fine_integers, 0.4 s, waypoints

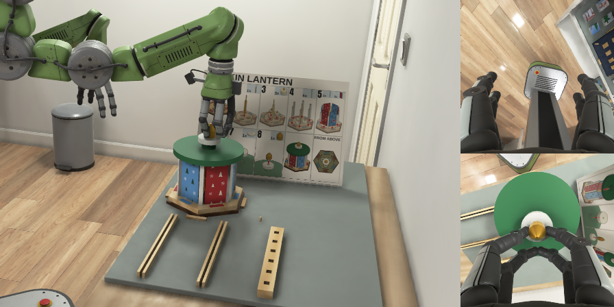R 490 -349 202, 0 0 -100, 78 62 0, 20, tips 19 -18 146, 18 18 146, -18 6 142, -18 -5 142. L 346 171 123, 0 0 -100, 20 -98 0, 126, tips 18 74 147, 18 -74 147, -18 -74 147, -18 74 147. Base. Camera -129 -1457 657, 48 80 -37, 87 -49 7
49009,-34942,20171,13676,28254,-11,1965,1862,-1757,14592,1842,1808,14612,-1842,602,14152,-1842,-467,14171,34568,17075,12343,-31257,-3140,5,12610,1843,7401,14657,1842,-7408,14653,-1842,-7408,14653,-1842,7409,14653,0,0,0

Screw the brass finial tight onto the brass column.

47526,-35187,20193,24498,19652,-8,509,1887,210,13744,1842,-1106,13205,-1842,-864,13407,-1842,990,13326,34535,17069,12352,-31255,-3141,18,12610,1843,7402,14656,1842,-7409,14653,-1842,-7409,14653,-1842,7410,14653,-9,-1,0
